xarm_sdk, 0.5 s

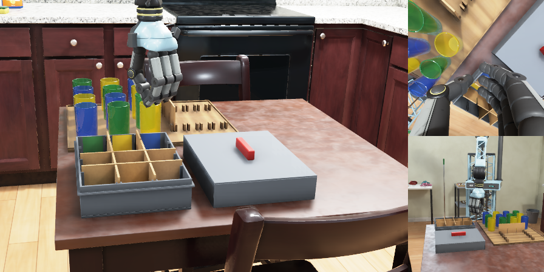R 748 121 912, 3 -1 -100, 87 -50 3, 9, tips 0 -18 176, 30 15 178, 0 15 178, -30 15 178. Camera 1056 -1082 1247, -14 93 -33, 99 16 3
arm.set_servo_cartesian([748.1, 120.7, 912.4, 178.3, -0.3, 60.1])
arm.set_gripper_position(52)
arm.move_thumb(0.0, -17.6, 176.0)
arm.move_index(30.3, 15.1, 178.3)
arm.move_middle(0.0, 15.1, 177.8)
arm.move_ring(-30.3, 15.3, 177.8)

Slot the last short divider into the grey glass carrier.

arm.set_servo_cartesian([740.9, 218.2, 912.8, 180.5, -0.2, 82.4])
arm.move_thumb(0.0, -17.5, 176.1)
arm.move_index(30.3, 14.4, 178.3)
arm.move_middle(0.0, 15.2, 177.8)
arm.move_ring(-30.3, 14.8, 177.7)
